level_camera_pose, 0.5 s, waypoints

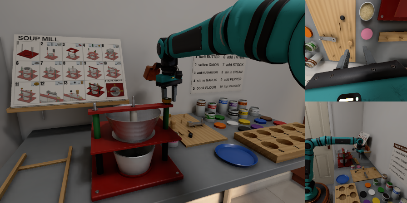R 78 186 716, 6 99 11, -84 11 -54, 41. Base. Camera 353, 0 26 97, 100 -1 0
R519546429506599511416511446041 B500500500

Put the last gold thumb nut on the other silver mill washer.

R522556447507599515477516404041
